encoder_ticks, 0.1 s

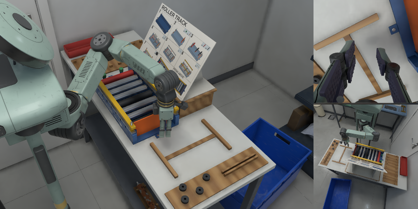R joints -45 110 74 124 65 92 -56, 568 -140 129, 0 0 -100, 44 90 0, 36. Torso joints 619. Base. Camera 86 -857 1076, 38 62 -68, 86 -52 1
1540,3297,2888,3454,2782,3094,1407,36,619,0,0,2048

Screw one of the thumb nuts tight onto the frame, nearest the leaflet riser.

1646,3298,2923,3389,2802,3093,1259,36,618,0,0,2048
